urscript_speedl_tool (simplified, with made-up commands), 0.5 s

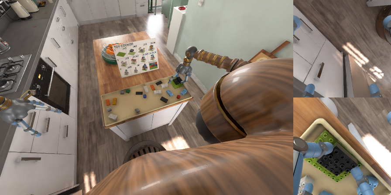R 325 716 657, -1 100 0, 38 0 -93, 57, tips 0 -37 177, 115 0 177, 0 39 178, -116 0 177. L -683 603 216, 0 100 0, 91 0 42, 195, tips 0 110 179, 110 0 179, 0 -110 179, -110 0 179. Camera 766, 0 85 52, 100 0 0

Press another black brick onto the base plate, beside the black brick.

right: speedl(in_tool([-0.007, -0.001, 0.016, 0.00, 0.00, 0.00]), a=5)
right: rq_move(201)
right: set_thumb([0.000, 0.000, 0.000])
right: set_index([0.000, 0.000, 0.000])
right: set_middle([0.000, 0.000, 0.000])
right: set_ring([0.000, 0.000, 0.000])
left: speedl(in_tool([0.000, 0.000, 0.000, 0.00, 0.00, 0.00]), a=5)
left: rq_move(0)
left: set_thumb([0.000, 0.000, 0.000])
left: set_index([0.000, 0.000, 0.000])
left: set_middle([0.000, 0.000, 0.000])
left: set_ring([0.000, 0.000, 0.000])
